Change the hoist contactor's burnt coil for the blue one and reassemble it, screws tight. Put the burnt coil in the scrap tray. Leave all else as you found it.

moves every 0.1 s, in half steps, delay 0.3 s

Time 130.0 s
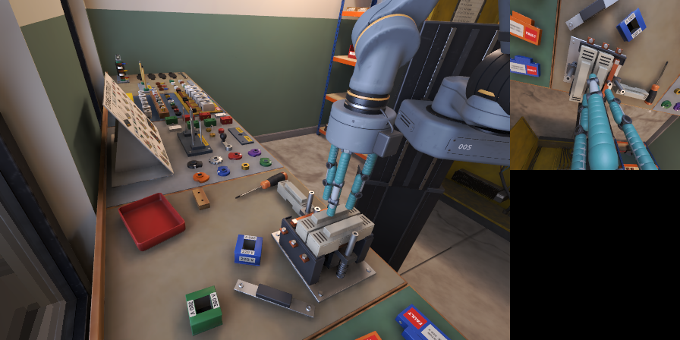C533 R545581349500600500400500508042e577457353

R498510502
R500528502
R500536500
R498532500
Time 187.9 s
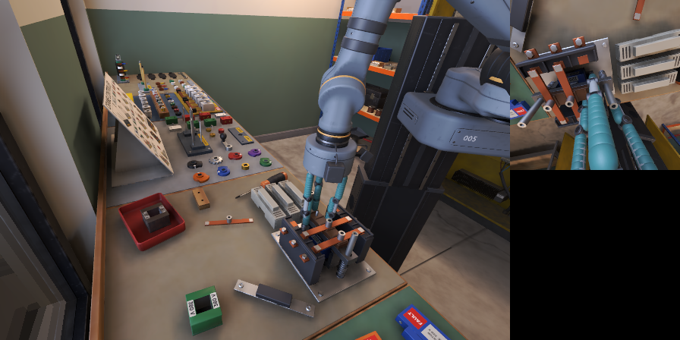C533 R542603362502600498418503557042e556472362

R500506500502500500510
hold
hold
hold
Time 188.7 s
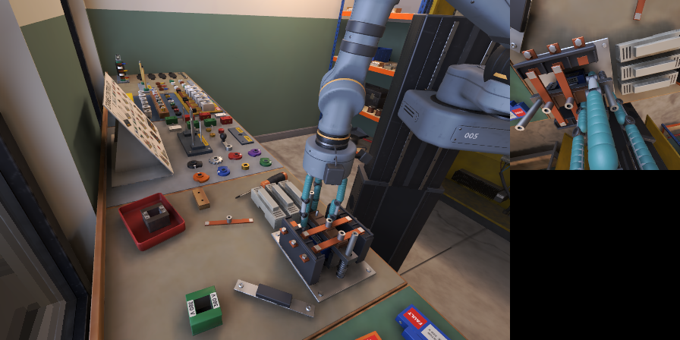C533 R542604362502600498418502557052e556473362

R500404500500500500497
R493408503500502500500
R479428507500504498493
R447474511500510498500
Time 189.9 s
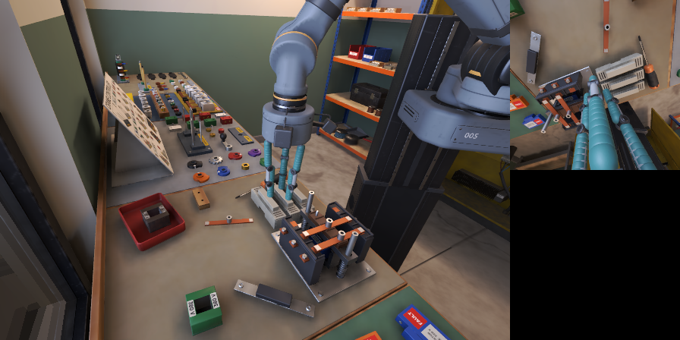C533 R516589368502600499428502570034e550468365

R411548522501516504500
R437544512501512504500
R467536505
R488520502
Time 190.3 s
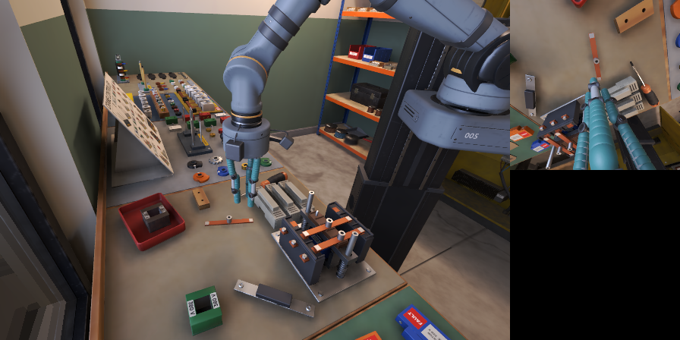C533 R496599372502600500438501578026e535483369

hold
hold
hold
R500490500500522500500
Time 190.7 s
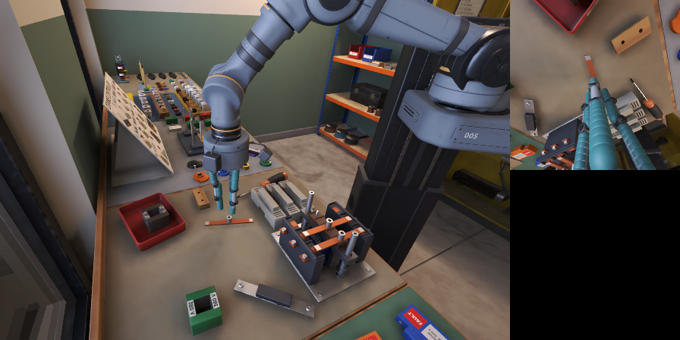C533 R487607374501600500442500581026e529492371

R502482500500540500500
R502494500500544500500
R502514498498536500500
R500516500498522500500
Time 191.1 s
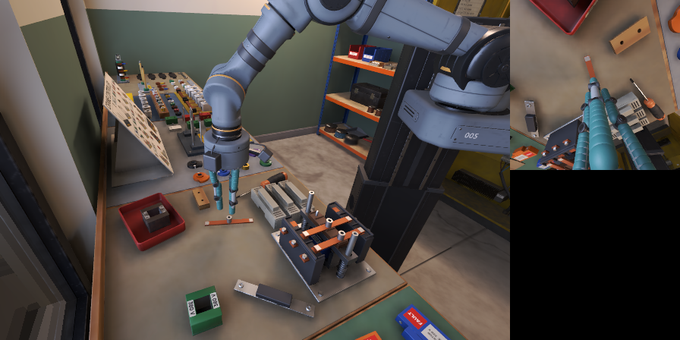C533 R487606374500600500447500585026e530491371

hold
hold
hold
hold
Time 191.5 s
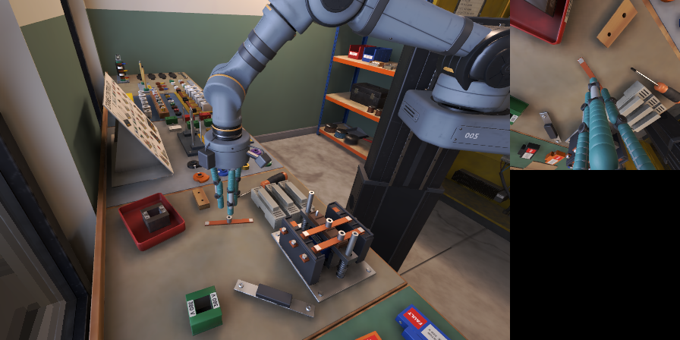C533 R487607374500600500470500595026e530493371

R500528500
R502552500502498500500
R500558500
R498546500
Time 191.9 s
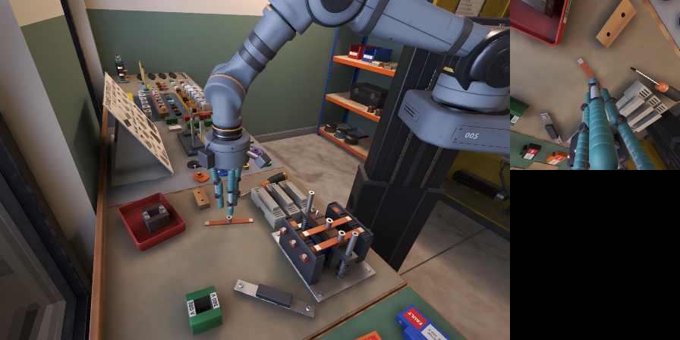C533 R487607374500600499471501596026e530493371

R500526500
hold
hold
hold
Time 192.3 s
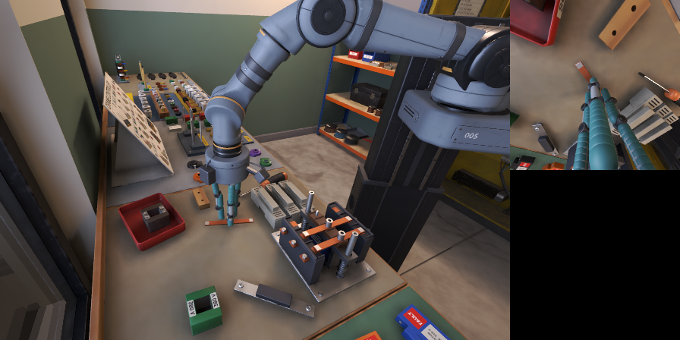C533 R487618374500600500470500595026e528501371

hold
R500500500500500500474
hold
hold
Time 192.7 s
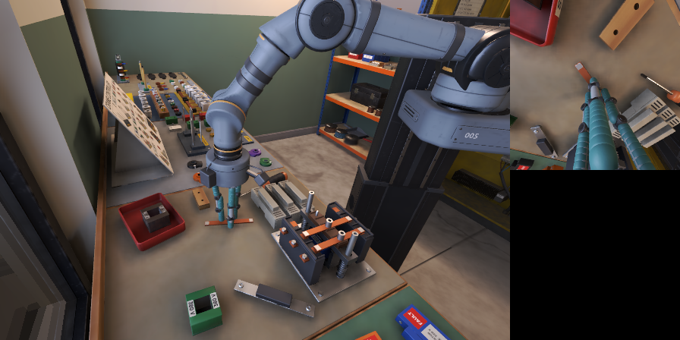C533 R487619374500600500470500595026e527501371

hold
hold
hold
hold
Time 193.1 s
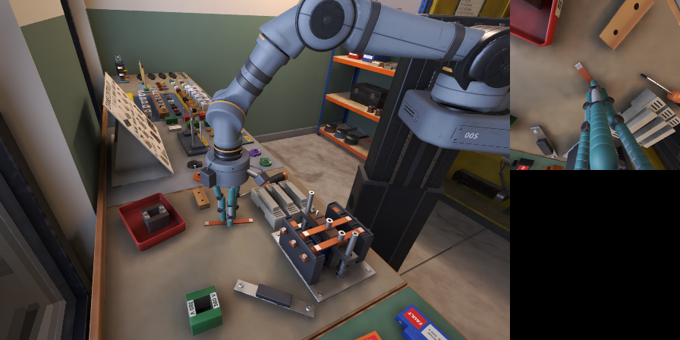C533 R488618374500600500470500595014e527501371

hold
R500480502
R500454502
R502426500
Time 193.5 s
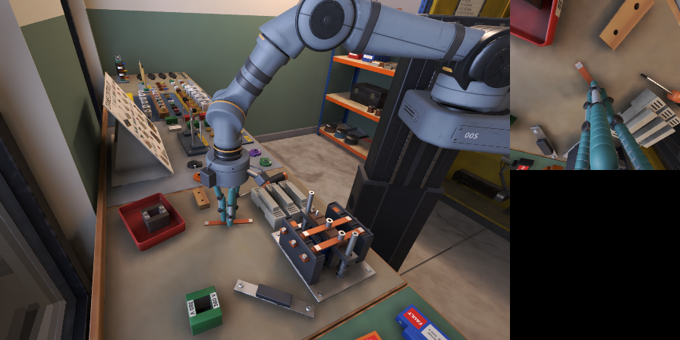C533 R487619374500600500470500595012e527501371

R504410499
R513408496
R528418492500496498500e540438491
R547432488500492498500
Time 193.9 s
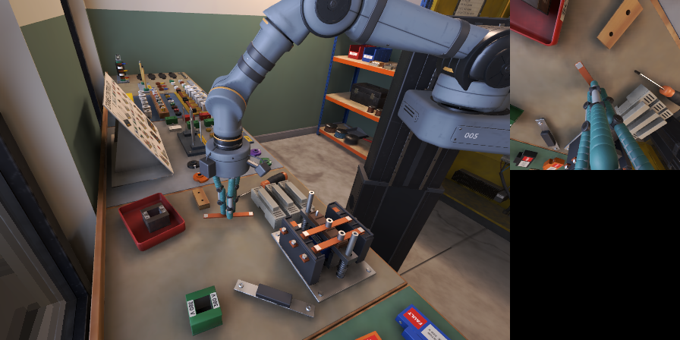C533 R488610374499600500470500595012e530494371

R564444480500488498500
R577454476500486498500
R589464475500484498500
R593466475500484498500
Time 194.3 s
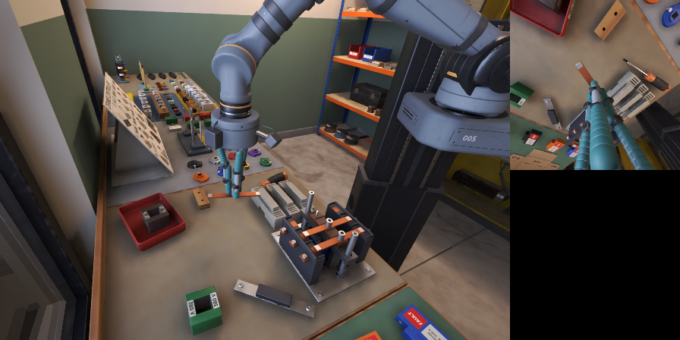C533 R493592373499600500467500594012e538480369

R593468475500484498500
R592468473500484498500
R592468473500484498500
R588472474500484498500
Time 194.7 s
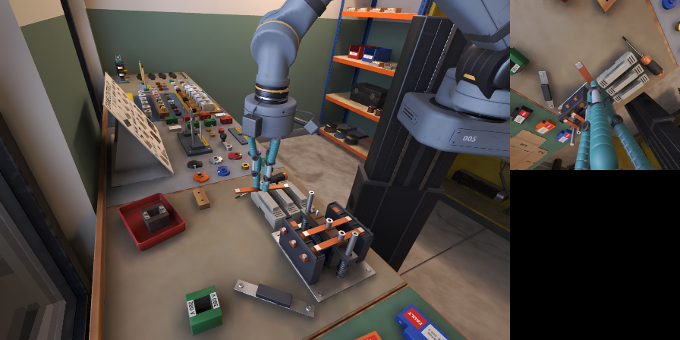C533 R511584368498600500457499590012e553467365

R581482477500486498500
R564500482500488498500
R545520487500492498500
R523542494500496498500
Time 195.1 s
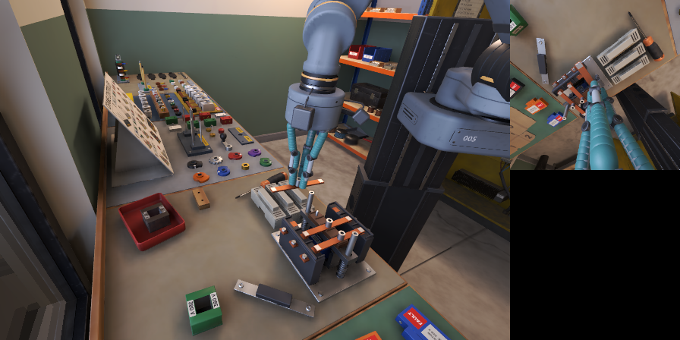C533 R530577362498600500446499584012e569457360

R509556497500498498500
R502552498
R500540498
R500520500
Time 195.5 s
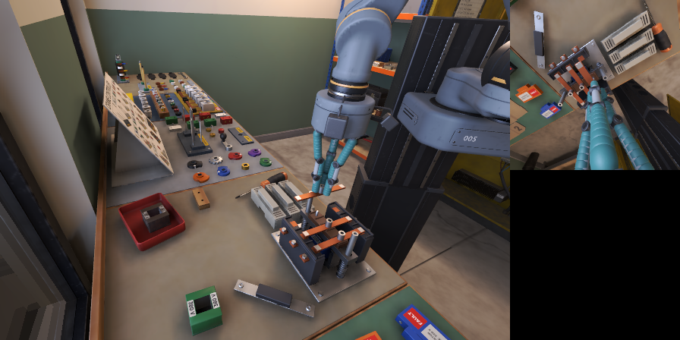C533 R541581359499600500441499581012e573457358

hold
hold
R500500500
Re510506500
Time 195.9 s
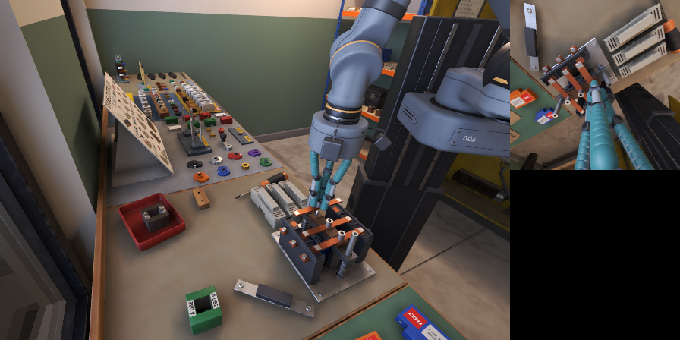C533 R541589359499600500441500581012e567462358

R502506500500498500500
R504512499502496498500
R500514500
R500516500
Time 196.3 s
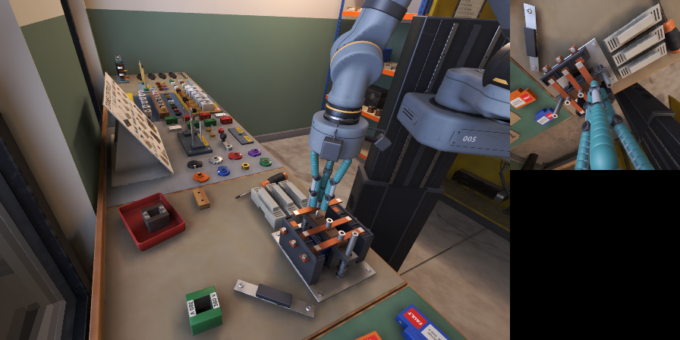C533 R541589359499600500441499581012e567463358

R500516500
R500516500
R500514500
R500510500
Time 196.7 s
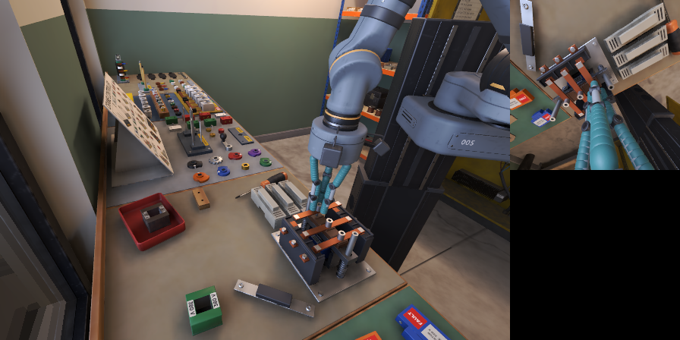C533 R541592359500600501439499580012e566465358

R500506500
hold
hold
R500502500500500500514
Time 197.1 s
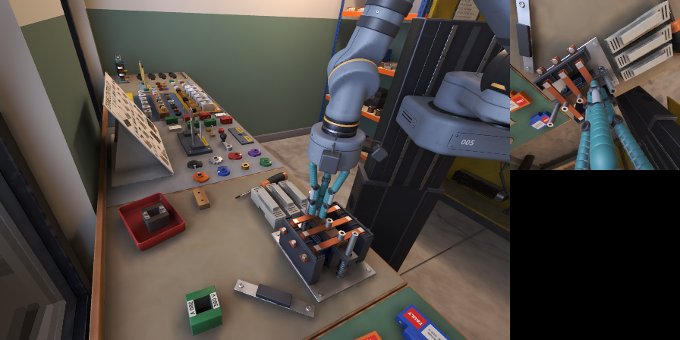C533 R541595359500600501439499580012e564467358

hold
hold
hold
hold
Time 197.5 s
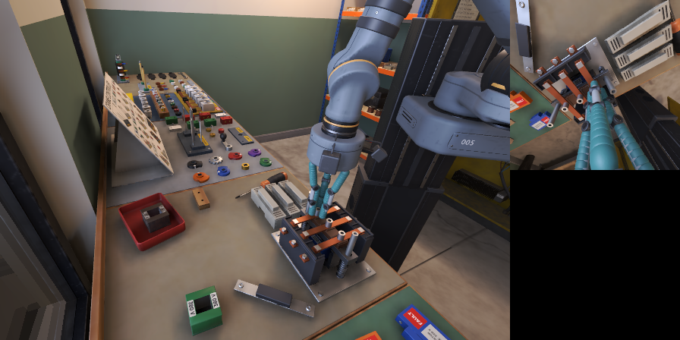C533 R541596359500600501440499580014e564467358

hold
R500488500
R500468500
R500444500
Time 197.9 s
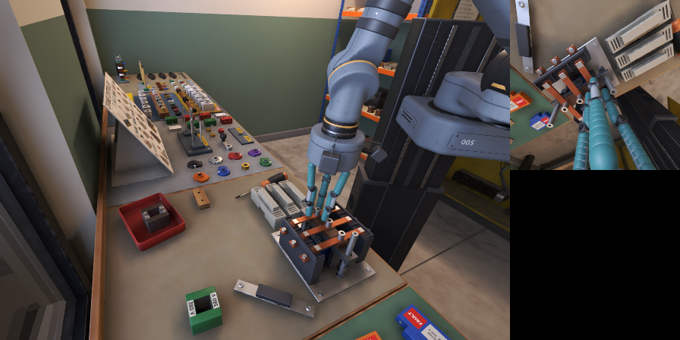C533 R541596359500600501440499580027e564467358

R500422502
R492428511500508500504
R475460526500520500500
R456496543498532498507
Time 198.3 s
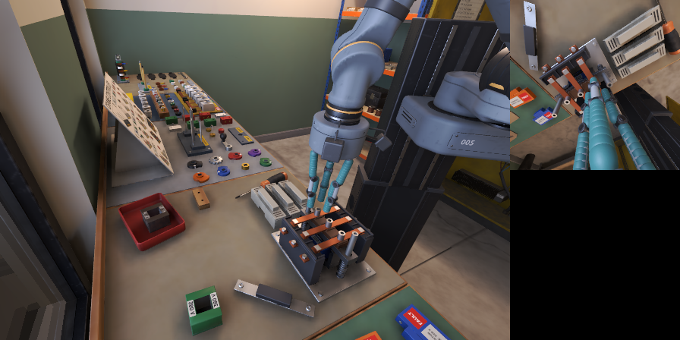C533 R541587359499600501439499580027e568463358

R440524557498542498500
R434538564500546500505
R434542564500548500500
R436540564500548502504
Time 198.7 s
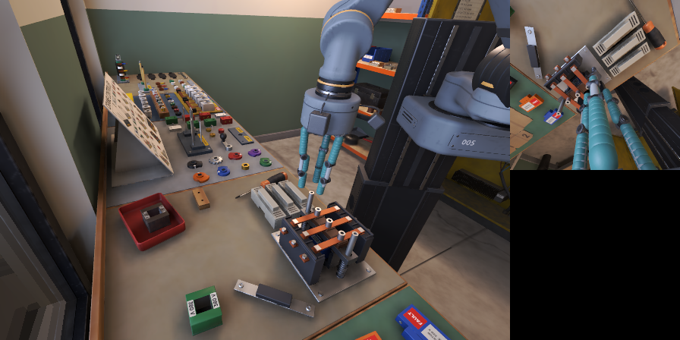C533 R535580366500600500454499589035e571458361

R436542564500548502500
R442546555500542502500
R457550541500530502500
R474550524500518502500
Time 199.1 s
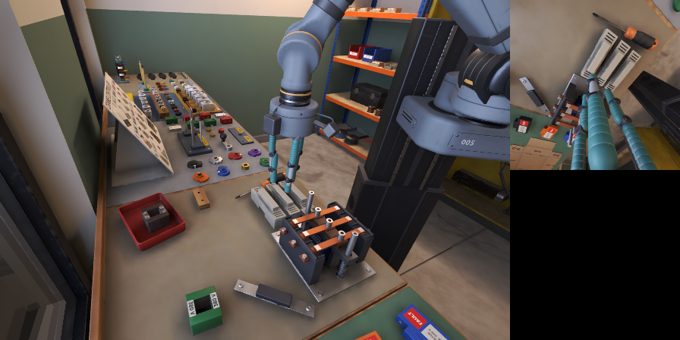C533 R521589379501600500488500599042e556467370

R490544509
R498528502
R500512500502500502500
R500502500
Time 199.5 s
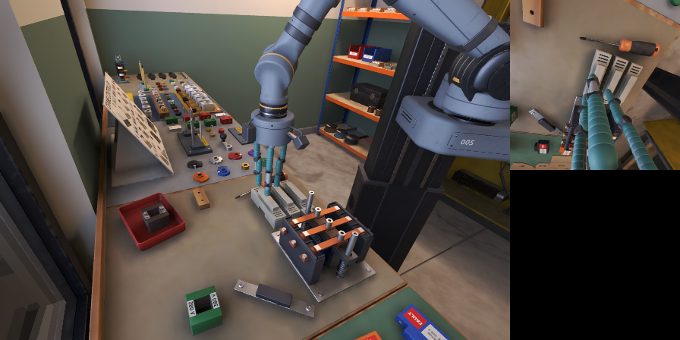C533 R513600387501600499508500600042e546477378

hold
hold
R502518498e502516498
R502536498500498500500
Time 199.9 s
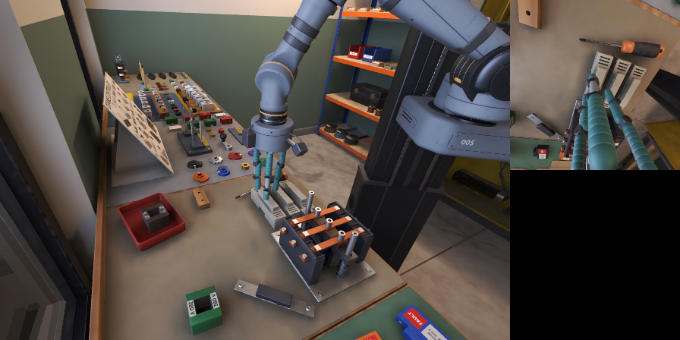C533 R513602387500600500508500600042e544480378

R502538498
R498526500
R500516500
hold
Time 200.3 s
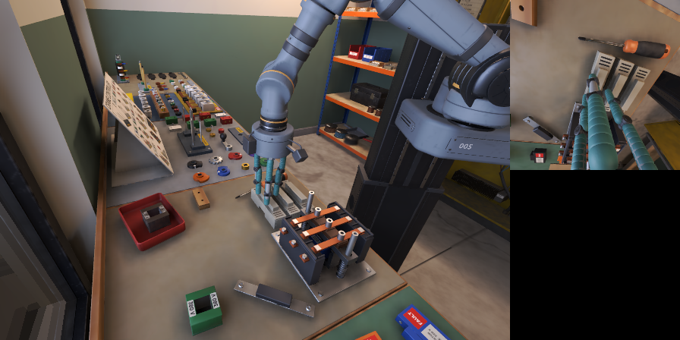C533 R513607387500600500507500600042e544483378

hold
R500500500500500502472
R500500500
hold
hold
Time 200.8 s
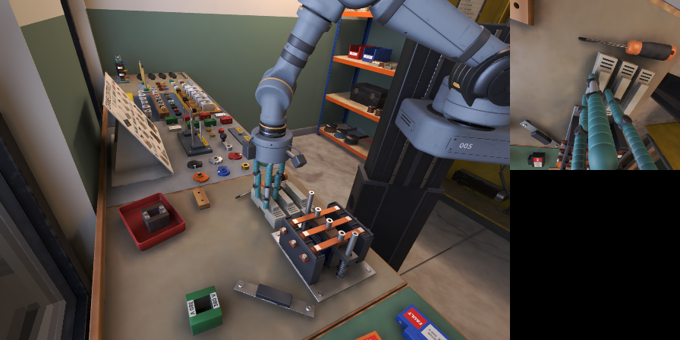C533 R513610387500600500507500600042e543486379

hold
hold
hold
hold
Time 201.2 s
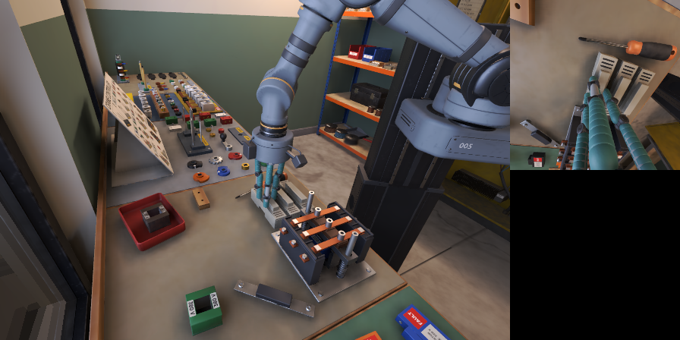C533 R513610387499600500507500600031e543486379

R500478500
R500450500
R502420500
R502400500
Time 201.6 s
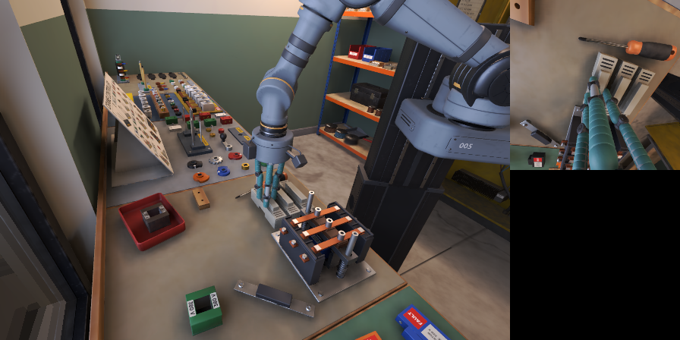C533 R513610387499600500507500600031e543486379

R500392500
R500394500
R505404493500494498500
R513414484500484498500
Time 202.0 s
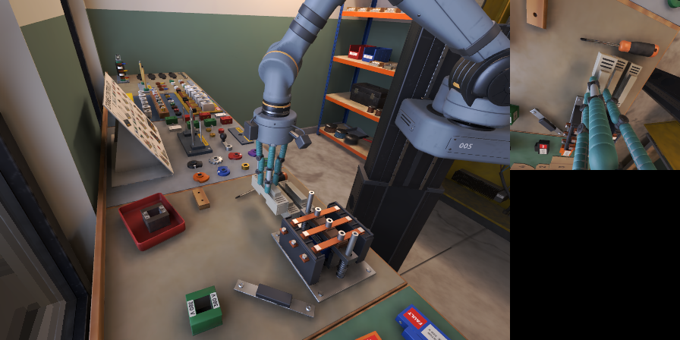C533 R513595387499600500507500600032e550475377

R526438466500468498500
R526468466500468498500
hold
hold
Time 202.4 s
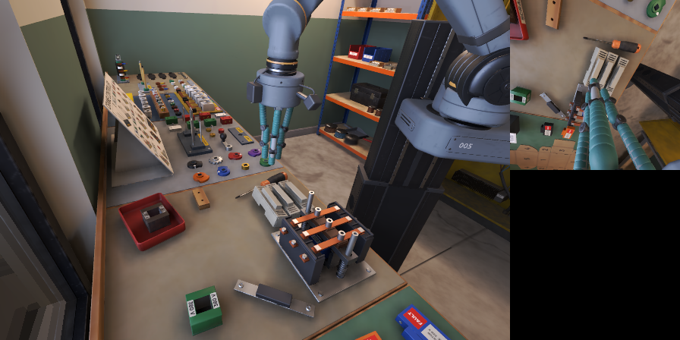C533 R514574386499600500502500600019e560463374

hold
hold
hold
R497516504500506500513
